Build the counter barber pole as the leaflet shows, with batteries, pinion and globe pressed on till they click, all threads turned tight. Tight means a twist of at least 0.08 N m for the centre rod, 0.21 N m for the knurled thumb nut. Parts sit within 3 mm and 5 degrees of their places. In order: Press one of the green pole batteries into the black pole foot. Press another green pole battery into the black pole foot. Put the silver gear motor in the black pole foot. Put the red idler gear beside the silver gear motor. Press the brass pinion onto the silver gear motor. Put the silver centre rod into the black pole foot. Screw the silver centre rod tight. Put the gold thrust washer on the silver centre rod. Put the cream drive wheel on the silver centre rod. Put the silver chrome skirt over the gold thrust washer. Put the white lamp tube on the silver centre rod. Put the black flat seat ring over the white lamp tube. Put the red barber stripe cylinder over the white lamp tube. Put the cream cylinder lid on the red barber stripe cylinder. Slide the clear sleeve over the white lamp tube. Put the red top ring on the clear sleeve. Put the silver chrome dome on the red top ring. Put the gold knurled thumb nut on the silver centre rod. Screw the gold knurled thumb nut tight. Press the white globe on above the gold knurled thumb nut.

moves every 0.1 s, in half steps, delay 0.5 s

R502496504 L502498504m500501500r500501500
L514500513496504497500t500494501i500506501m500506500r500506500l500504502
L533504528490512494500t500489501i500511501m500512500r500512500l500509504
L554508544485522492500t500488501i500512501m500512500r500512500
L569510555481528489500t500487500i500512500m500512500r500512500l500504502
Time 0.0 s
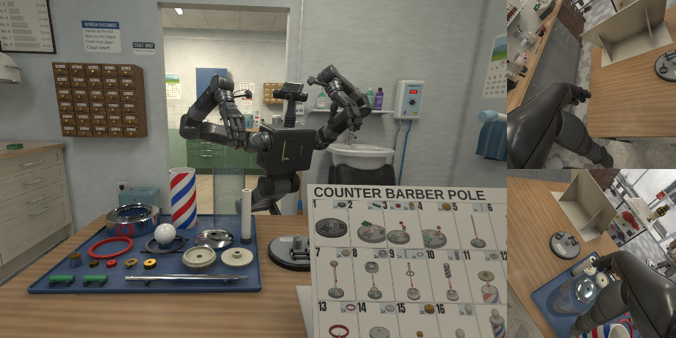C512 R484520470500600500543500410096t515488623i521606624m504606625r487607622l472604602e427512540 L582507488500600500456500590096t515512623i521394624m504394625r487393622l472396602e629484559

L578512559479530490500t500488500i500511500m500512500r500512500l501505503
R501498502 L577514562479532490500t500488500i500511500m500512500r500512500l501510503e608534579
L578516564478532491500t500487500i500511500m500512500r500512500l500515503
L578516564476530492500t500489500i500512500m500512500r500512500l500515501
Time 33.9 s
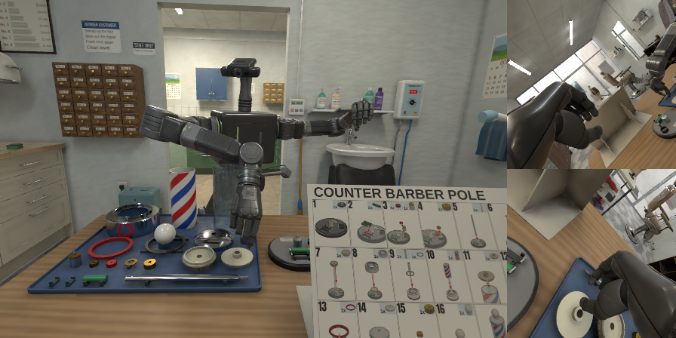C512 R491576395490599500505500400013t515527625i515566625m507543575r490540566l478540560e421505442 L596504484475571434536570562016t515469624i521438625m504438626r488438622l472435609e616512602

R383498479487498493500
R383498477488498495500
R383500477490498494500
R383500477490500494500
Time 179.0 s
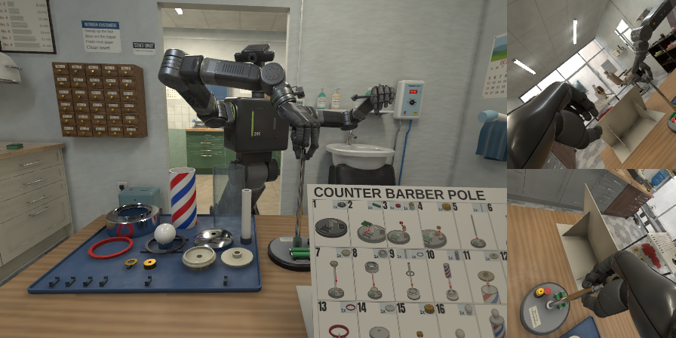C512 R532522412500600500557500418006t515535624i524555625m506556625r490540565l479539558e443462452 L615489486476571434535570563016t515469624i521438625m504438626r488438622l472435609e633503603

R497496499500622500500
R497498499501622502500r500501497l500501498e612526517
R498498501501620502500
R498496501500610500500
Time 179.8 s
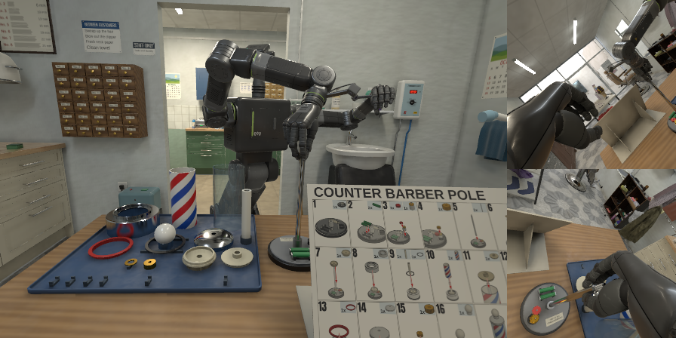C512 R532523412500600500420500440005t514535624i523555625m505555625r490541558l479540553e482460457 L615489486476571434535570563016t515469624i521438625m504438626r488438622l472435609e633503602

Rt507511497i499496499m500492496r500502499l500501500
R496498502
hold
Rt508511496i498495498
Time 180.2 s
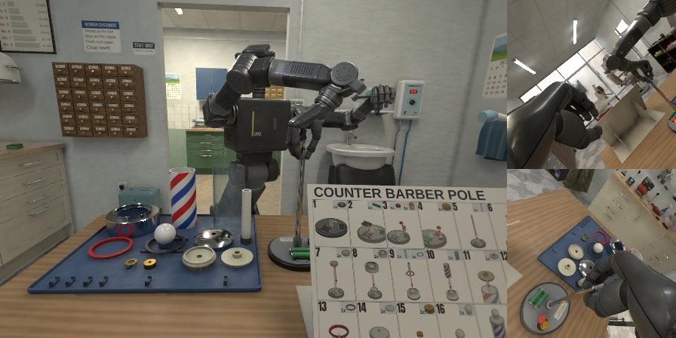C512 R532522412500600500400500500004t512536624i524554624m505556626r490542557l478541551e495468458 L615489486476571434535570563016t515469624i521438625m504438626r488438622l472435609e633502602

Rt507510497i499496498m500493496
R496498502500496500500t503504499i499498500m500497499
R496498502499490498500t500499500i500501500m500501500
R496498502499478498500i500501500m500501500e479486495
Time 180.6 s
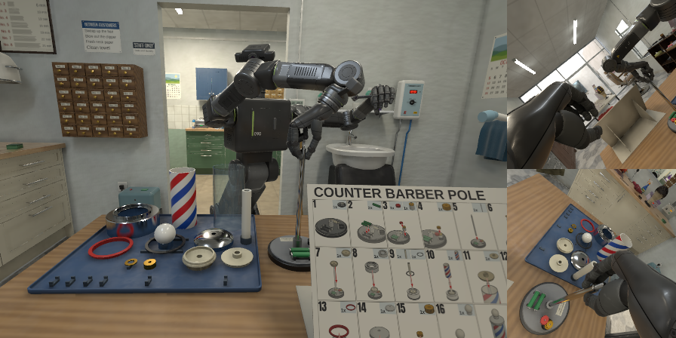C512 R532522412500600500400500507004t512536624i524554625m506556625r490543556l478542551e497469459 L615489486476571434535570563016t515469624i521438625m504438626r488438622l472435609e633502603

R496498502499464498500t500498500i500502500m500502500
R496498502500434500500t500498500i500502500m500502500
R496498502500404500500t500496500i500505500m500505500
R496498502500384500500t502495501i500508500m500506500r500500503l500500503e406454483
R496496502500378500500t503497500i500506500r500498506l501498505
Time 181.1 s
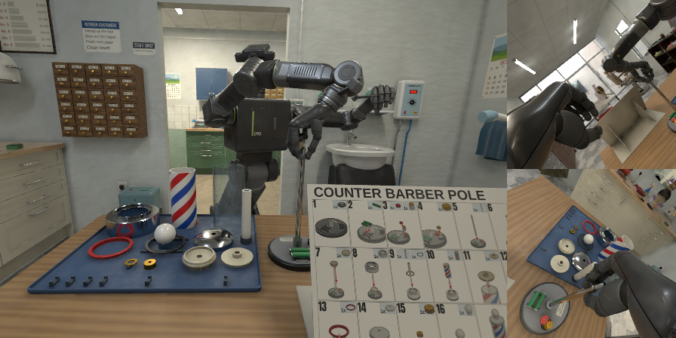C512 R532523412500600500400500497007t512534624i524556625m506558626r490543556l478542551e495467459 L615489486476571434535570563016t515469624i521438625m504438626r488438622l472435609e633502603

R497496499499374498500t503499500r500496505l500499503
R498498501500376500500t502503500i499499500m501497499r500498507l501498506
R498498501500390500500t501505500i499496500m501494499r500499505
R497498504500410500500
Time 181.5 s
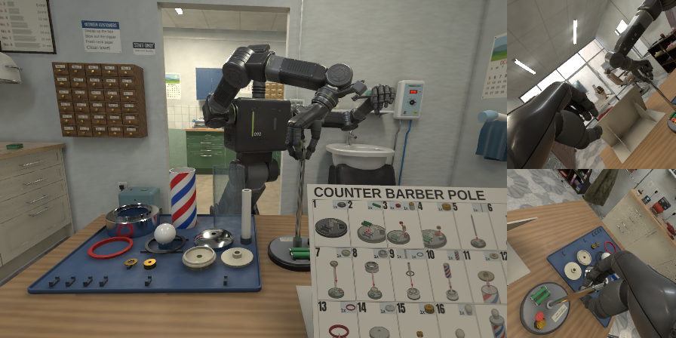C512 R532523412500600500415500448016t512531624i524560625m506562626r490543556l478542552e483459457 L615489486476571434535570563016t515469624i521438625m504438626r488438622l472435609e633503602

R496498502502438499500t500504500i500496500m500495500
R497500499502462499500t500498500i500496500m500496500
Rt500498500i500496500m500498500
R497500499499500498500i500495500m500501500
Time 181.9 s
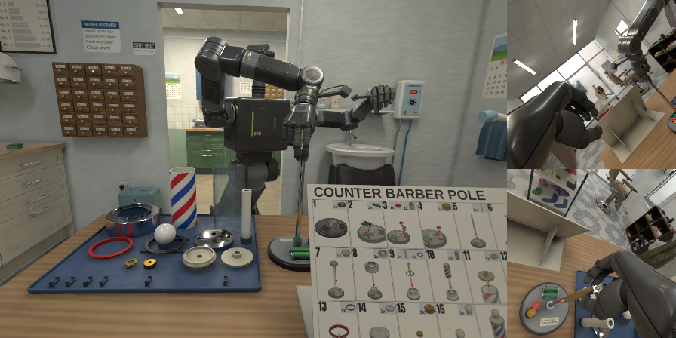C512 R532522412500600500478500402015t515532624i524562625m506562625r490540565l479539558e462456454 L614489486476571434535570563016t515469624i521438625m504438626r488438622l472435609e633502602

R498498501499518498500i500495500
R496498502500536500500
R496498502500564500500t500504499i500499499m500497499e565484512
R496500502500592500500t501508498i499497498m499495498r500500497l500500497
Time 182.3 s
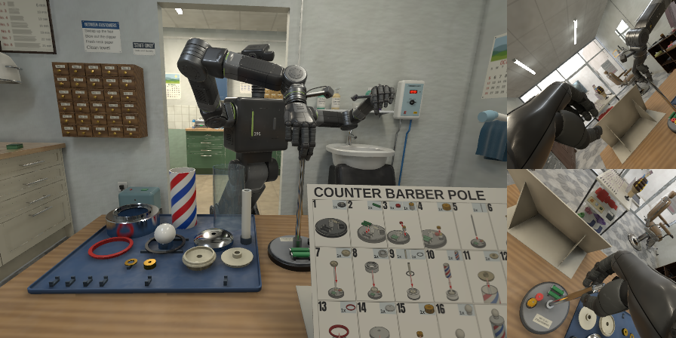C512 R532522412500600501508501400010t515532624i523557625m507557625r490540566l479539560e453458453 L615489486476571434535570563016t515469624i521438625m504438626r488438622l472435609e633502603

R498498501500612500500t500506499i499498499
R498498501500618500500t501506499i499498499r500500497l501500497
R496498500500620500500t501506498i499497498m500495498r500500497l501501498
R495498503501618502500t502507498i499497499r500500497l501501498
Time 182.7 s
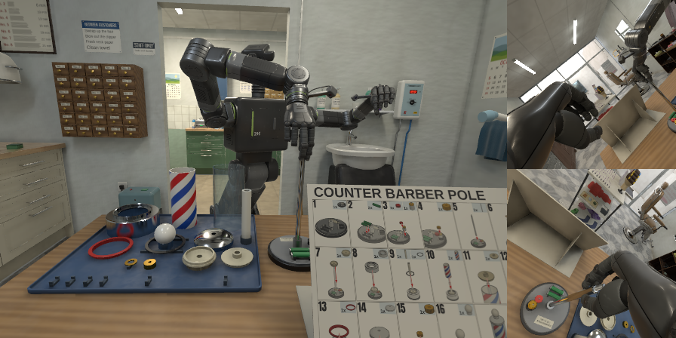C512 R532522412501600500480500402008t515533624i524555625m507558625r490540566l479539560e459456454 L615489486476571434535570563016t515469624i521438625m504438626r488438622l472435609e633502603

R495498503501606502500m500494498l500500498 L494496501
R496498505501590502500r500500497l500500498
R496500505500578500500t502508498m500492497l500500498e565538516
R496498505500556500500t503510497i499498499m499491496r500501497l500501498e556522521
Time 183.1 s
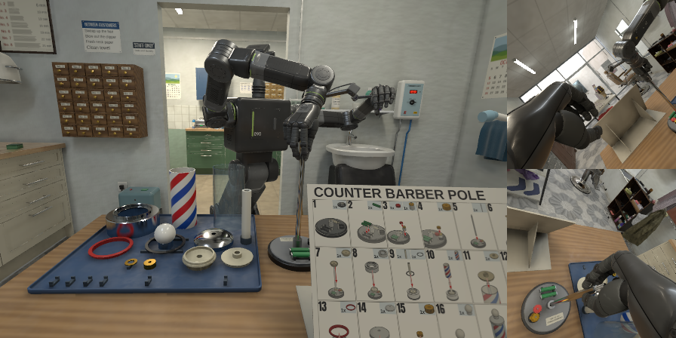C512 R532522412501600500417501444006t514535624i523553624m506558625r490540562l479540556e478459456 L615489486476571434535570563016t515469624i521438625m504438626r488438622l472435609e633503602

R498498505500528500500t503511497m499491496l500501498
Rm499490496
R496498506i500498500r500501499l500501499
Rm500489495
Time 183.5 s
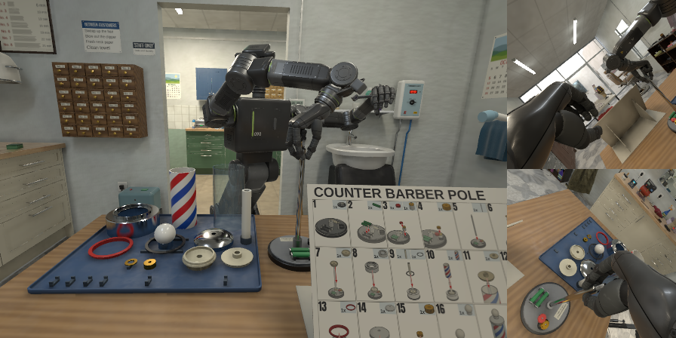C512 R532522412500600500400500494005t514535624i523552624m506558626r490540559l479540553e492468457 L615489486476571434535570563016t515469624i521438625m504438626r488438622l472435609e633502603

Rt502507498i500499500m500492497
R496496506t500502499i499500499m500498499
Rt500499500i499501500m499501500r500499500l500499500
R496494505t500499500i500502500m499502500
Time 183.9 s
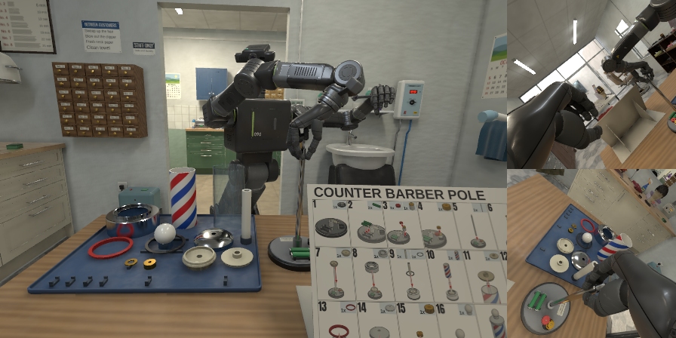C512 R532522412500600500400500507004t514536624i523551624m506559626r490541557l478541551e497469459 L615489486476571434535570563016t515469624i521438625m504438626r488438622l472435609e633503603

R496492505t500498500i500503500m500502500
Rt500497500i500503500m500502500
R497494504t500493500i501510500m500506500r500499502l501500502
Rt500492500i500513499m500507499r500501505l501499503
R497498499t501494500i500514499m500505499r500500505
Ri499507500r500499504l500499505
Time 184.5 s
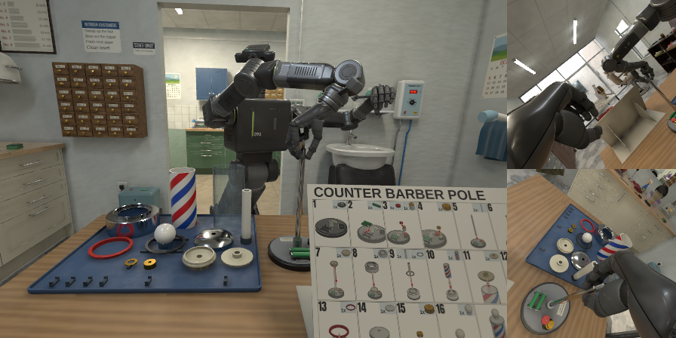C512 R532522412500600500400500508008t514534624i524554625m506561626r491540557l478541551e496469459 L615489486476571434535570563016t515469624i521438625m504438626r488438622l472435609e633502603

Rt501499501i500501501r500499503
Ri500498501l500500504
Rr500500502
R496492502i500499500
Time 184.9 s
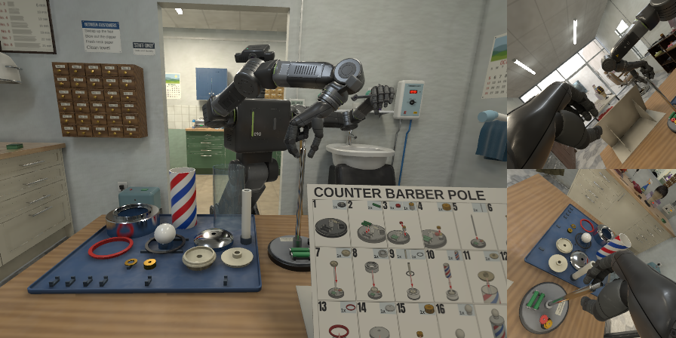C512 R532521413500600500400500507027t515526624i524569624m506568625r491540561l479540554e497469459 L615489486476571434535570563016t515469624i521438625m504438626r488438622l472435609e633503602

R496480502496498500500r499500502e500482509
R495470503489496501500l500500501
R495474507476492501500r500501501e472454507
R494488510462486500500e454448503
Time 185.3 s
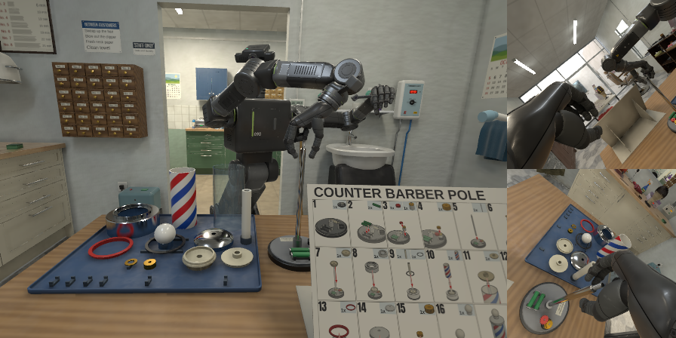C512 R532521412500600500400500507028t515525625i524569625m506568625r491540564l478539559e497468459 L615489486476571434535570563016t515469624i521438625m504438626r488438622l472435609e633503602

R494496510449480497500e445450499
R495500512440478497500e445454503
R495500512436476494500e453466500
R497502511437476492500e462474500
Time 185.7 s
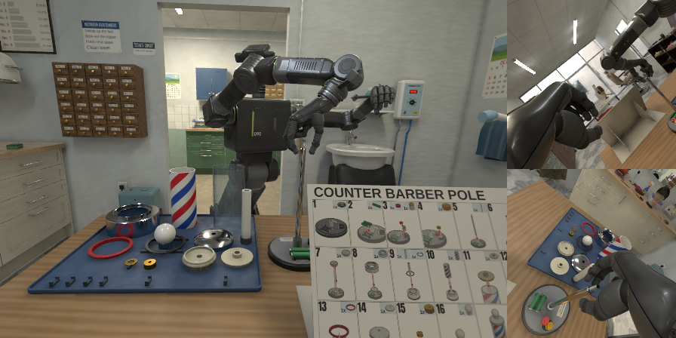C512 R532518412499600493400500504028t515526625i524568625m506568625r490540566l478539560e495463461 L615489486476571434535570563016t515469624i521438625m504438626r488438622l472435609e633502602

R494506510438476489500e467490492
R494506510440478488500e469506484
R491508509438478485500e476512483
R492508506439476482500e490510489
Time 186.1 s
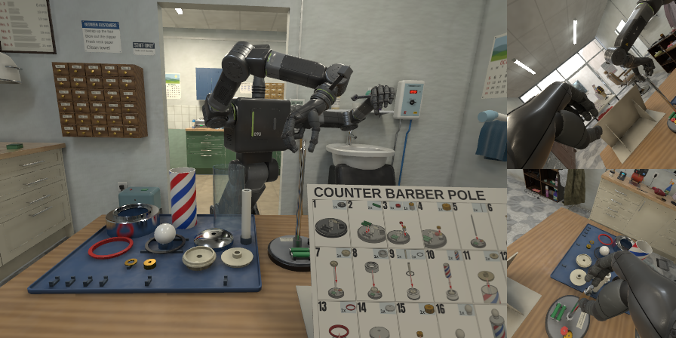C512 R531517413504590457400500490028t515526625i524568625m506568625r490540566l478539560e485455461 L615489486476571434535570563016t515469624i521438625m504438626r488438622l472435609e633503602

R492508506440476479500e494520485
R494508505443478480500e502532481
R493510504449480479500
R494514501457484482500
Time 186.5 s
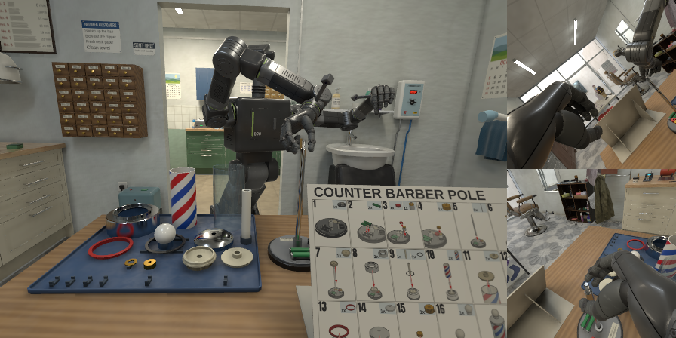C512 R531517413519566427403500475028t515526625i524568625m506568625r490540566l478539560e478454459 L615489486476571434535570563016t515469624i521438625m504438626r488438622l472435609e633503602

R496522500472488485500
R496530502485494492500t500505500i500497500m500496500
Rt500506500i500496500m500495500
R497508499t500506500i500496500
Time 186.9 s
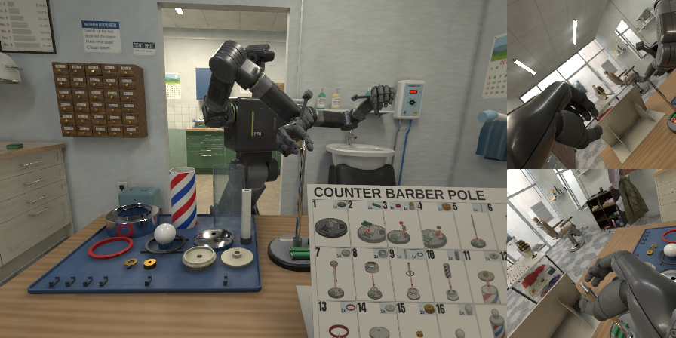C512 R531518414539528412409500459028t515526625i524568625m506568625r490540566l478539560e478459456 L615489486476571434535570563016t515469624i521438625m504438626r488438622l472435609e633503602

Rt500506500i500496500m500495500
Rt500505500i500496500m500495500
R496498502t500505500i500496500m500495500
Rt500501499i500495500m501500500
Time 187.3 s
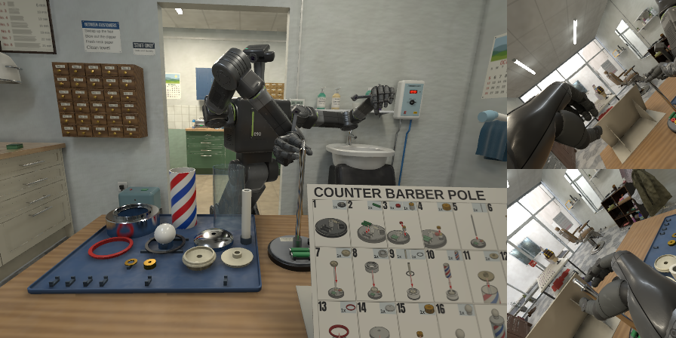C512 R531522414544517412410500456021t515529625i524566625m506565625r490540566l478539560e481464454 L615489486476571434535570563016t515469624i521438625m504438626r488438622l472435609e633503602

Ri500495500
Rt500506498i499499499m500497498
Rt502521493i498493497m499490496r500500498l501500498
Rt504534485i497486494m499484492r500500497
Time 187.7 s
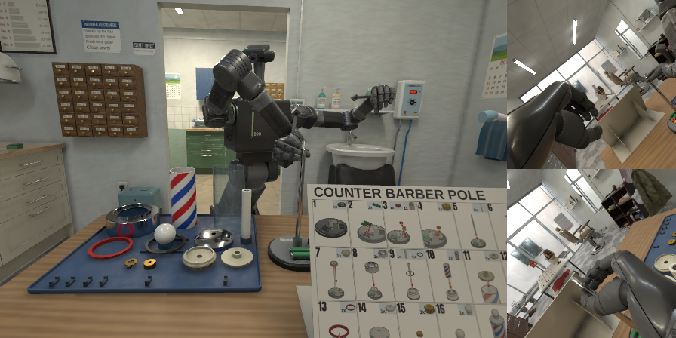C512 R531522414543517412410500456012t515534625i524561625m506560626r490540566l478539560e481464454 L615489486476571434535570563016t515469624i521438625m504438626r488438622l472435609e633503602

Rt505539480i497482492m499481490l501500497
Rr500500497
Ri497482492r500500497l500500498
Rt504537480l500500498
Rr500500497l500500498
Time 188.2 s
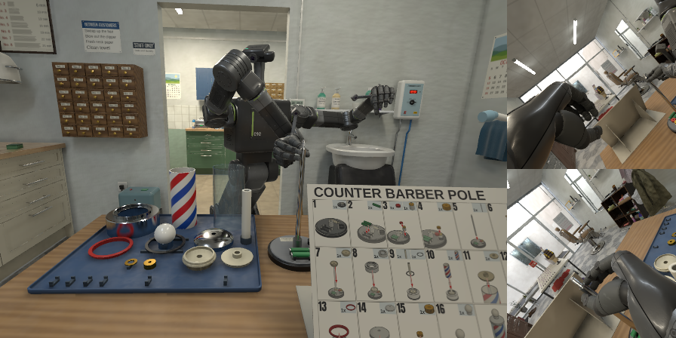C512 R531522414543517412410500456009t515536624i523560625m506560625r490540565l479539559e481464454 L615489486476571434535570563016t515469624i521438625m504438626r488438622l472435609e633503602

hold
R497496499498502501500m495481490r499500497l500501498
R498496501498506501500
R498496501500514500500
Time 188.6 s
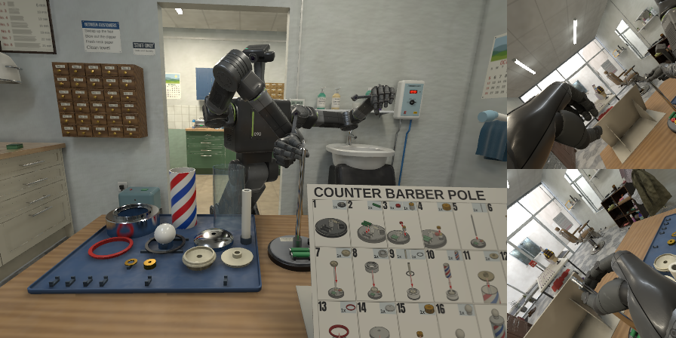C512 R531522414543518412410500456007t516537624i524559625m510559625r491540561l479540556e481464454 L615489486476571434535570563016t515469624i521438625m504438626r488438622l472435609e633503602

R501498502499522498500t505537480r500501499l500501498
R501498502499528498500
R501498502500530500500
R501498502500530500500r500501499
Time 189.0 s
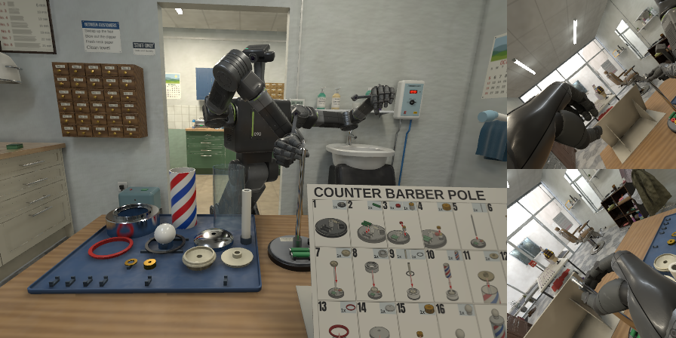C512 R531522414542517411410500457007t516537624i524559625m508559625r490540558l479540553e482464454 L615489486476571434535570563016t515469624i521438625m504438626r488438622l472435609e633503602

R501498502500530500500e539518511
R501498502498532501500e547508521
R500498500500532500500t506536481r500502499e549502526
R500498500500532500500e552500532
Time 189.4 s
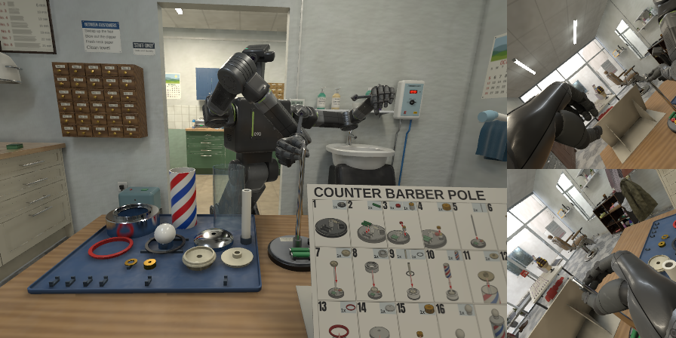C512 R531522414530517406405500470007t515537624i524559625m508559625r490541557l478541552e487467455 L615489486476571434535570563016t515469624i521438625m504438626r488438622l472435609e633503602

R500498500500528500500e547500530
hold
R496498500500508500500
hold
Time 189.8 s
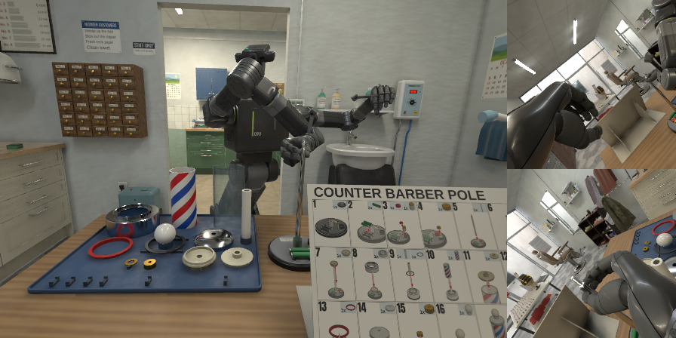C512 R532522414509517402400500491007t515538624i524560625m508560625r490542556l478541551e495470458 L615489486476571434535570563016t515469624i521438625m504438626r488438622l472435609e633503602

hold
R494496501t505532484i496483493m497481490
Rt502515494i498492497m498491496
R494494501t500499500i501500500m501500500
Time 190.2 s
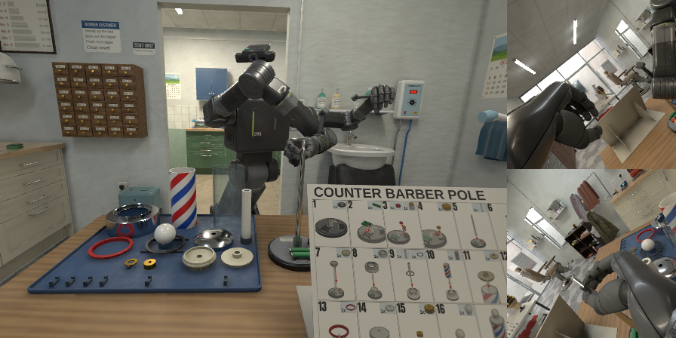C512 R532522414497517402400500503007t515538624i524560625m508560626r490543556l478541551e500469461 L615489486476571434535570563016t515469624i521438625m504438626r488438622l472435609e633503602

Ri501501500m501501500
R496494500t501499500i501502500m501502500
R497494499t501500500i500503500m500503500
Rt501498500i500504500m500504500
Rt501490499i500509500m499508499r500498504l500499501
Rt501488499i499507500l501498505
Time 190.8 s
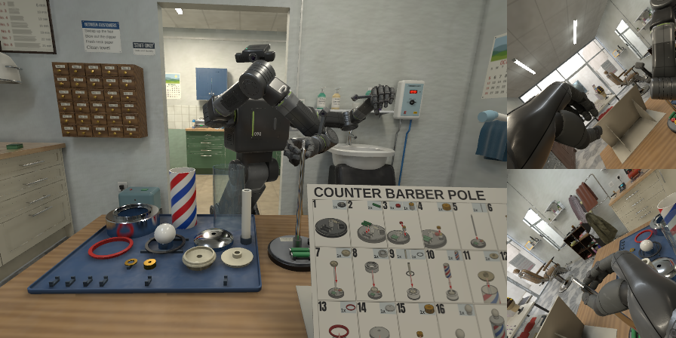C512 R532522414496518402400500504012t514534624i525561625m509561626r490543556l478541551e500469461 L615489486476571434535570563016t515469624i521438625m504438626r488438622l472435609e633503602

Rt500492500i499504500m498504500r500498507l500499504
Rt500498500r500500504l500499503
R497498508r500500502l500500502
R498498521t500501500r500500502e511490512
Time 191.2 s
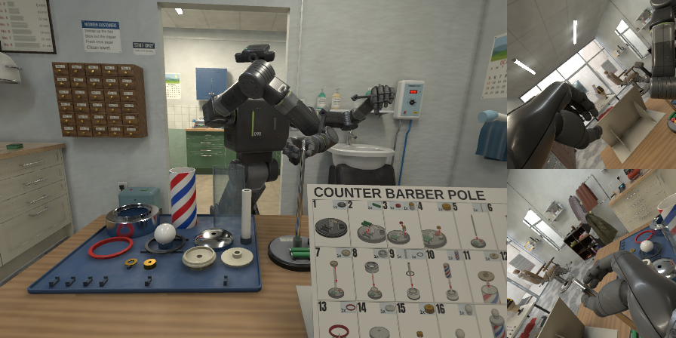C512 R532521414496517402400500504020t515531624i525566625m508566626r490543556l478541551e500469461 L615489486476571434535570563016t515469624i521438625m504438626r488438622l472435609e633503602

R498498535l501500502e517484520
R498498544r500500502e522482525
R498498544r500500502l500500502e519484524
R498498539e518486522
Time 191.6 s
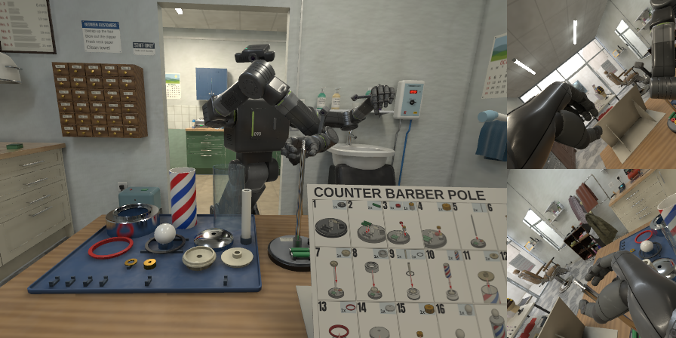C512 R532521414496517402400500504031t516524624i524570625m506570626r490541562l478539556e500469461 L615489486476571434535570563016t515469624i521438625m504438626r488438622l472435609e633503602

R498500530r500499501e516492519
hold
hold
hold
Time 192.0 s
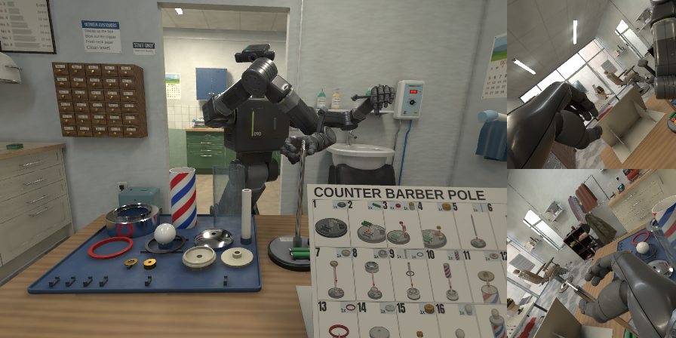C512 R532521421496517402400500504031t516524624i524570625m506570626r490541565l479539558e503466465 L615489486476571434535570563016t515469624i521438625m504438626r488438622l472435609e633502602

hold
Rt499496501i499505501m500496498
Rt499486502i497517502m499483486
Rt499473501i496527501m499476469
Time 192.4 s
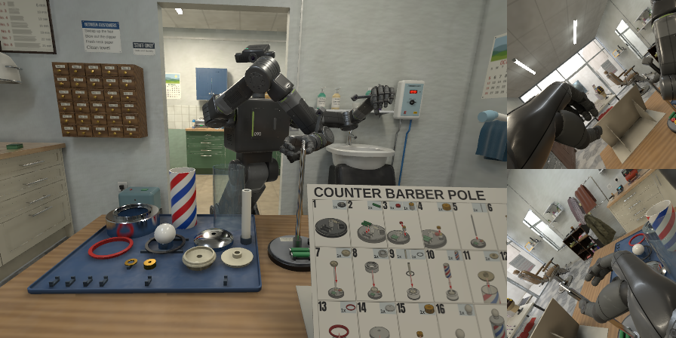C512 R532521425496517402400500504031t516524624i524570625m506570626r490540566l478540559e505464467 L615489486476571434535570563016t515469624i521438625m504438626r488438622l472435609e633503602

Rt500470498i495529497m500479460
Rt501477497i494519496m501492468
Rm501500481
Rm500500491
Rt500499500m500499495
hold
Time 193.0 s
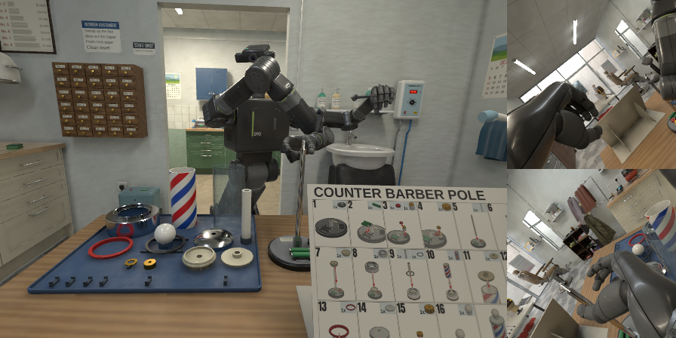C512 R532521425496517402400500504050t514505626i520592627m505548603r490540566l478540559e505464467 L615489486476571434535570563016t515469624i521438625m504438626r488438622l472435609e633503602

Rm500500499
hold
R495498503t500504502i500491502
R474496511504504500500t500510502i500486502
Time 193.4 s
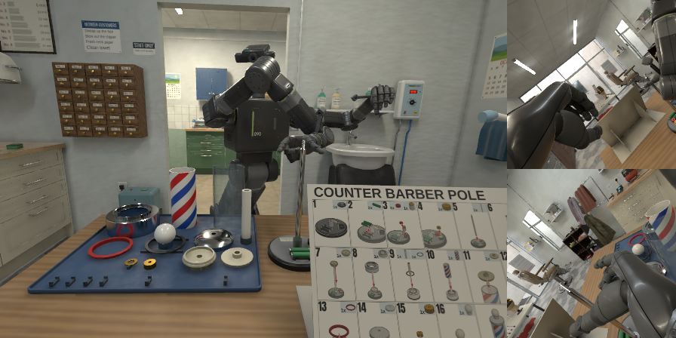C512 R532521425496517402400500504072t515488623i515605624m506544575r490540566l478540559e505464467 L615489486476571434535570563016t515469624i521438625m504438626r488438622l472435609e633503602

R448496525509508500500t500512501i500484501
R418496533515512499500t500513500i500488500e455464487
R398496537519514497500t500510500i500489500
R387496534522516495500t500511500i500488500
R381498527523518497500t500512500i500489500
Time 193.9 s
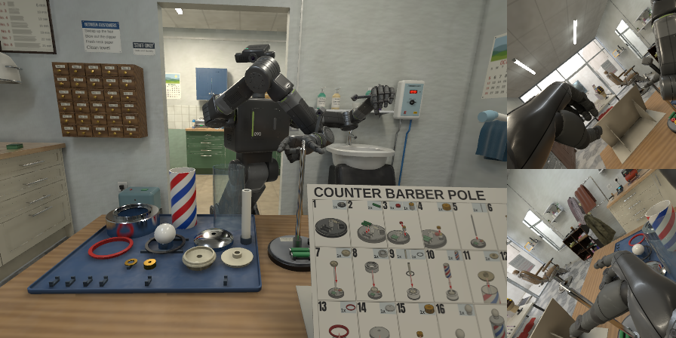C512 R531521426495518402400500505063t515492624i515597625m506544574r490540566l478540559e504464467 L615489486476571434535570563016t515469624i521438625m504438626r488438622l472435609e633503602

R381500518523518497500t500511500i500495500
R378502509524518494500t500504500
R378504500524518494500t500507499i501489498m500500499r500500499l501500500e398466490
R378504491522518495500t500499500i500498500m501500500r499500500l501499501e400462502
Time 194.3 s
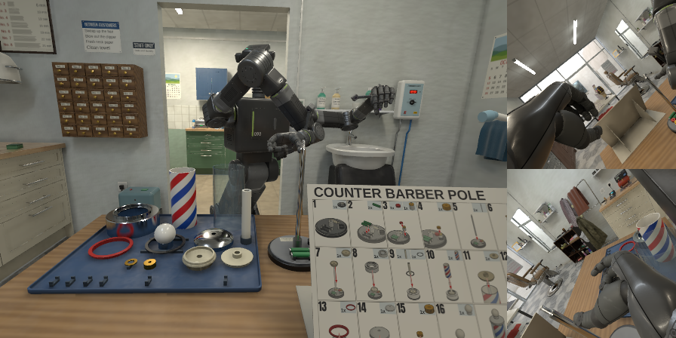C512 R514521433488529405401500513041t516507625i515581626m506544574r490540566l478540559e493457464 L615489486476571434535570563016t515469624i521438625m504438626r488438622l472435609e633503602

R381504483522518495500t499500500i500499500m500500501e395470505
R382506475521518493500t499501500i499504501m500500501r500500501e377486498
R382510468522518491500t500503500e361510493
R384516463520518492500e350540487
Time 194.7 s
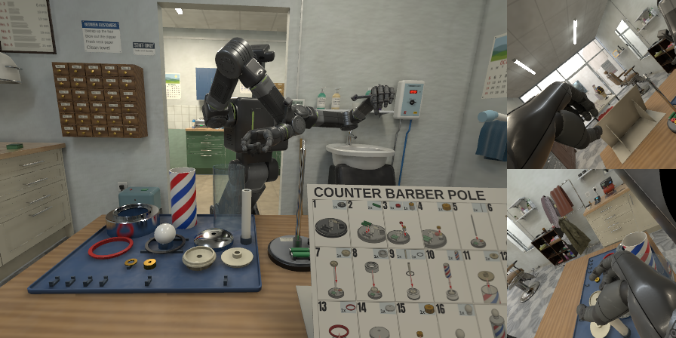C512 R494522435480542411402500522029t515516625i515576626m506544574r490540566l478540559e474452459 L615489486476571434535570563016t515469624i521438625m504438626r488438622l472435609e633503602

R386524457522518491500e343566488
R391536455522518491500e355582494
R400546450522518491500e377584501
R408554448521518489500e402584506
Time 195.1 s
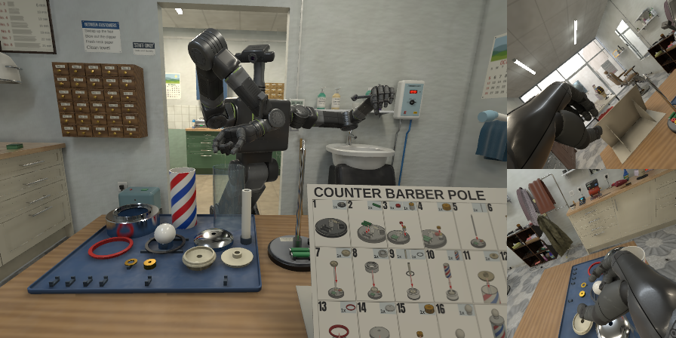C512 R469524432472557422406500534025t515518624i515574626m506544575r490540566l479539560e452448459 L615489487476571434535570563016t515469624i521438625m504438626r488438622l472435609e633503602

R417564444521518489500e426578504
R427574441520518490500e448576500
R438582440519516488500e470574493
R447588440519516488500e485574488
